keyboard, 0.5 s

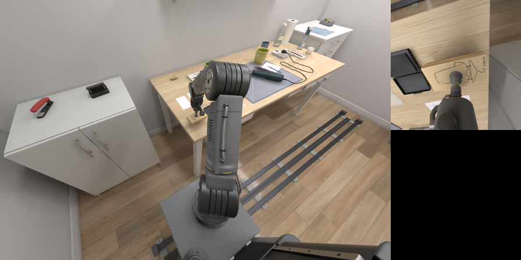R 7 618 597, 0 100 0, -85 0 -52, 0. Base. Camera 1441, 0 79 62, 100 0 0

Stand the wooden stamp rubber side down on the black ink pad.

> d37 r3 w15
